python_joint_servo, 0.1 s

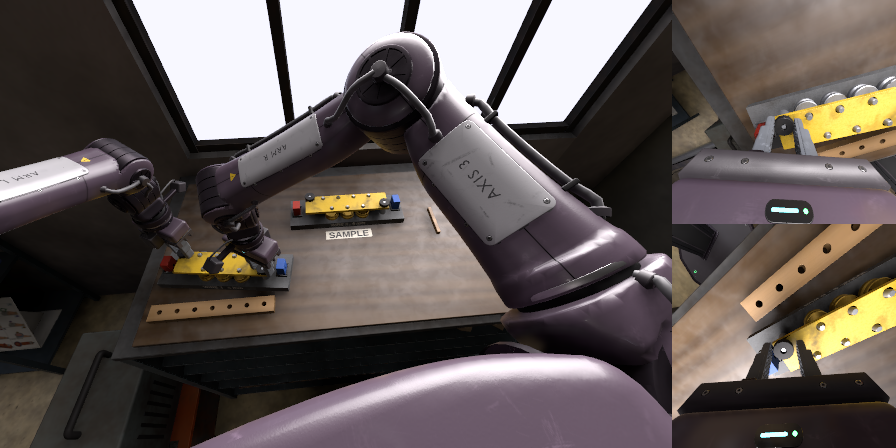R joints 105 -7 -130 79 -51 22 -137, 486 43 81, 0 -1 -100, 71 70 0, 35. L joints 97 25 -125 65 -63 19 -88, 598 223 81, 0 0 -100, -65 -76 0, 26. Torso joints 836. Base. Camera 129 -23 659, 58 -20 -79, -32 -95 0
right.servo_j([1.833, -0.119, -2.268, 1.380, -0.898, 0.377, -2.385])
right.gripper.move(0.035)
left.servo_j([1.698, 0.429, -2.182, 1.141, -1.096, 0.326, -1.528])
left.gripper.move(0.026)
torso.move(0.836)
base.move(0.000, 0.000, 0.000)

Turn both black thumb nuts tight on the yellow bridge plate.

right.servo_j([1.878, -0.155, -2.341, 1.391, -0.806, 0.432, -2.693])
left.servo_j([1.697, 0.427, -2.182, 1.138, -1.096, 0.327, -1.529])
left.gripper.move(0.000)
